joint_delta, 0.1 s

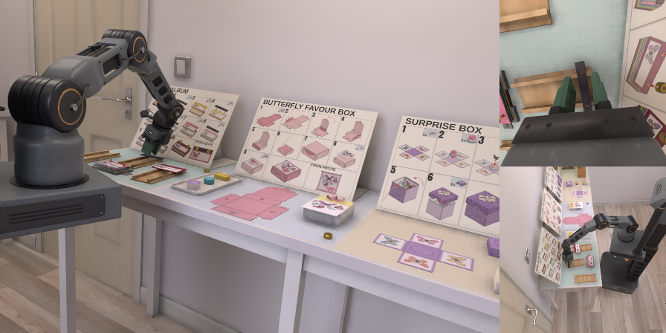R joints -33 58 70 34 52 79, 510 388 38, -17 41 -89, 93 38 0, 29. Torso joints 534. Camera -195 -920 356, 66 71 -23, 74 -66 9

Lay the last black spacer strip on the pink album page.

R500505499502496496500
